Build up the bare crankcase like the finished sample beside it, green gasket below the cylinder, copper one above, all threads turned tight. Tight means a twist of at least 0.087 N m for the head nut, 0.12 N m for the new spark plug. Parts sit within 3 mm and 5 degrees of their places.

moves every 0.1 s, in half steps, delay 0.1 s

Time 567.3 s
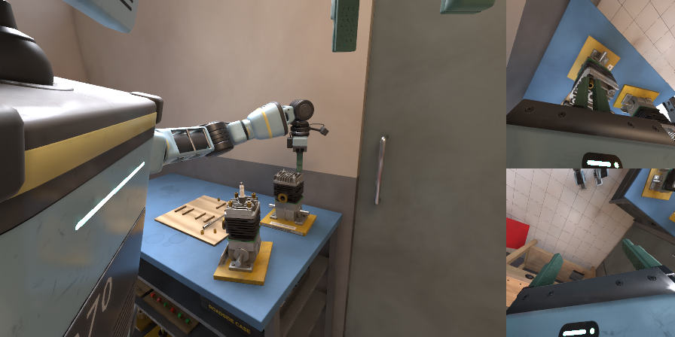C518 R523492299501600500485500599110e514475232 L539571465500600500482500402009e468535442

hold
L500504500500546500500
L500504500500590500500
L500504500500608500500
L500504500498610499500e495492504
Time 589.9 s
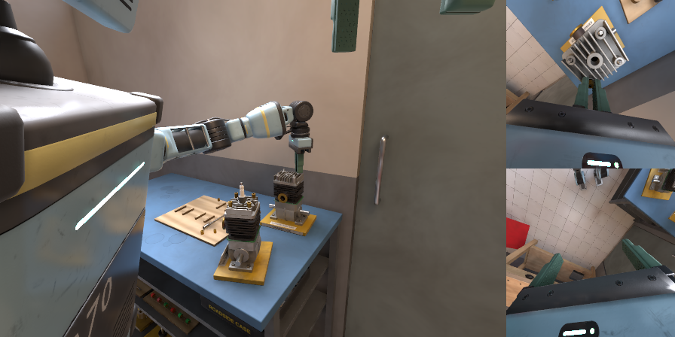C518 R523492299501600500485500599110e514475232 L538572465500600500495500600009e466533443

L503500499500606500500
L503500499500606500500
L503500499498606499500
L503500499497606501500
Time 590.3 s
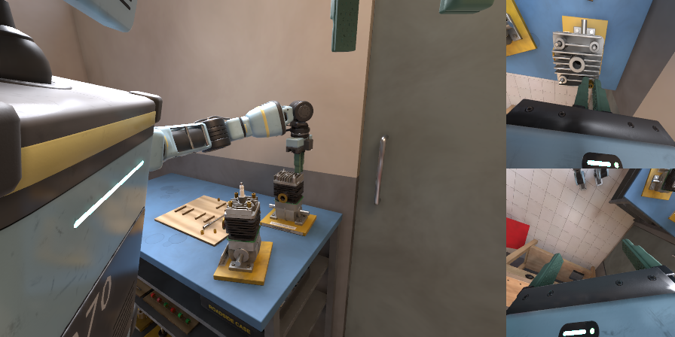C518 R523492299500600500485500599110e514474232 L538572465500600500575500566009e466532443

L501500498499606502500
L501500498500606500500e498492503
L501500498498606499500
L501500498498606499500
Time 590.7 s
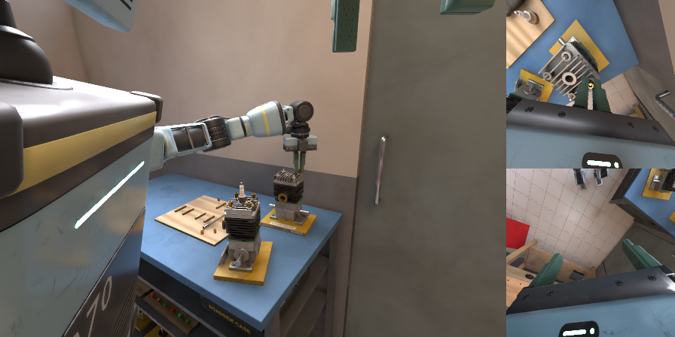C518 R523492299500600500485500599110e514475232 L538572465500600500600500492009e466531443

L501500498498606499500
L501500498499606502500
L501500498499604502500
L501500498500570500500
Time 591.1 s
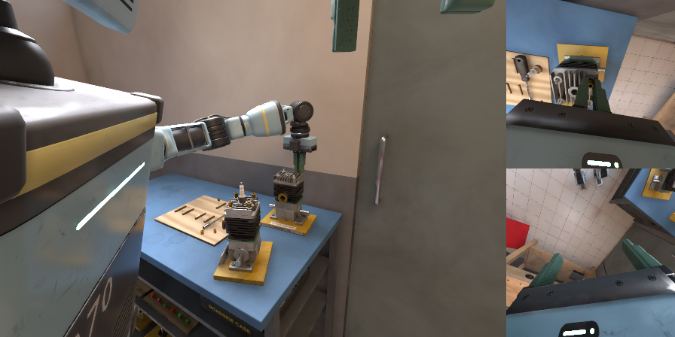C518 R523492299501600500485500599110e514475232 L539572465500600500563500423009e466531443

L500500500500528500500
hold
hold
L500500500500500500510
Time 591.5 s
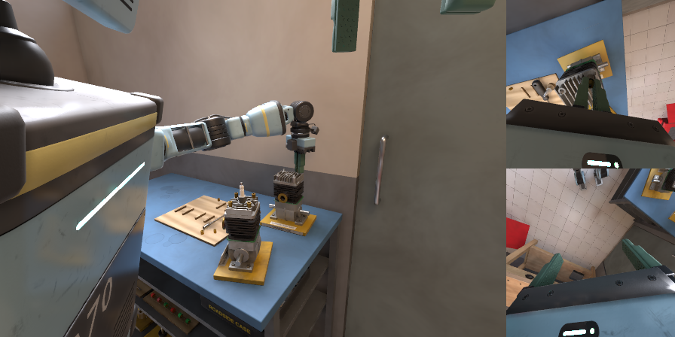C518 R523492299501600500485500599110e514475232 L539573465500600500545500411009e466531443

L498500499500500500508
hold
L500500500
L500500500500496500500
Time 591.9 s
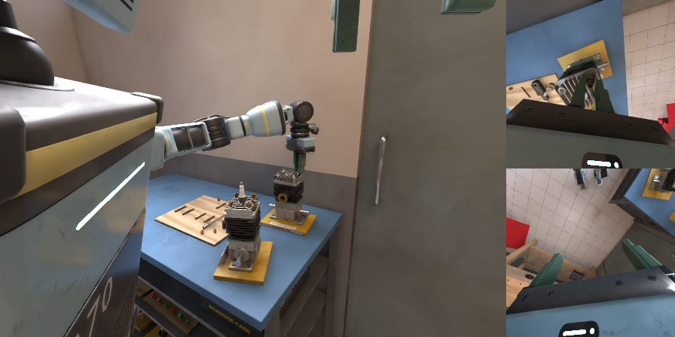C518 R523492299500600500485500599110e514475232 L538572465500600500545500411017e466531443

L500500500500462500500
L500500500500422500500e500496500
L500500500500400500500
L500498500501394498500
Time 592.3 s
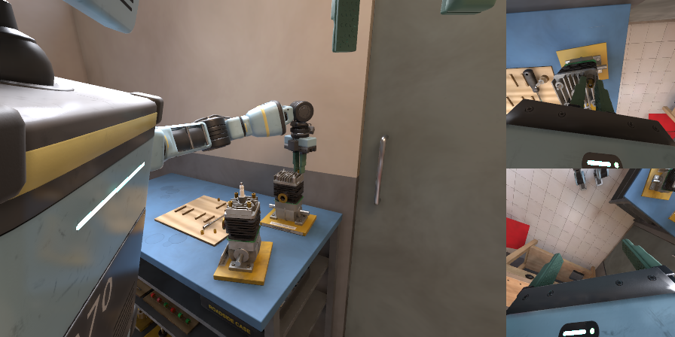C518 R523492299501600500485500599110e514474232 L539572465500600500575500434017e466531443

L500502500500392500500
L500500500500392500500
L500500500502394501500e501498498
L500500500502394501500
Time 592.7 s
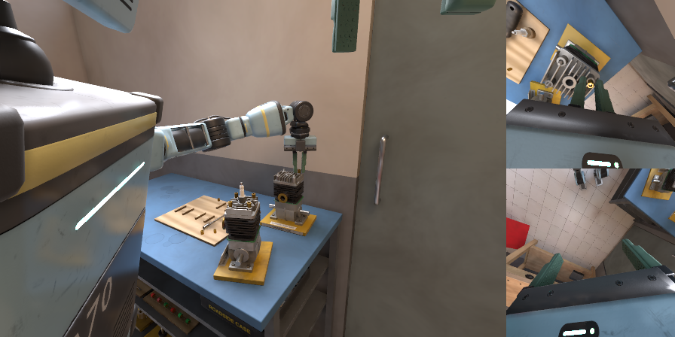C518 R523492299500600500485500599110e514474232 L539572465500600500600500510017e466531443

L500500500500394500500
L500502500500394500500
L502500501500392500500
L500500500501392498500
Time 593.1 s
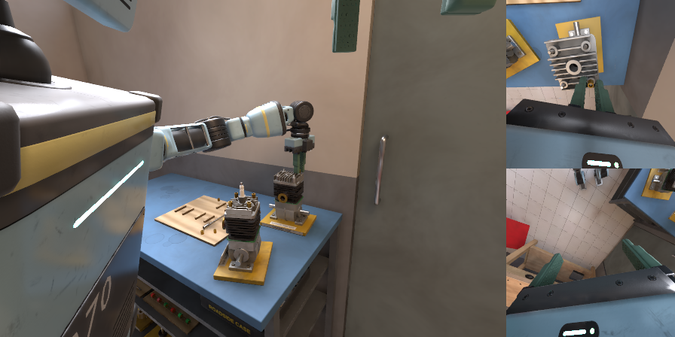C518 R523492299500600500485500599110e514474231 L539572465500600500562500578017e466532442

L500500500502394501500e497496501
L500498500502394501500
L500498500500394500500
L500500500501394498500
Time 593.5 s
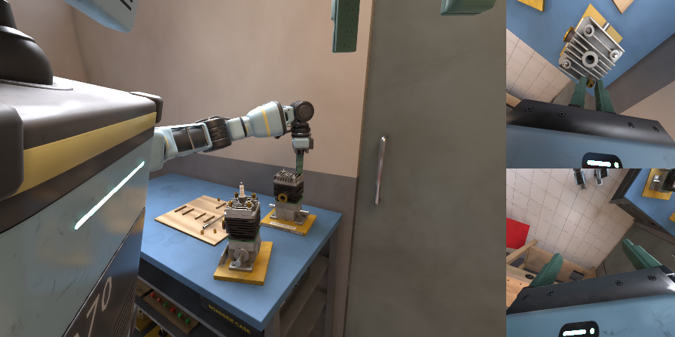C518 R523492299500600500485500599110e514474232 L539572465500600500487500599017e466532442

L499502502500394500500
L500500500500394500500
L501500498500392500500
L501500498500394500500
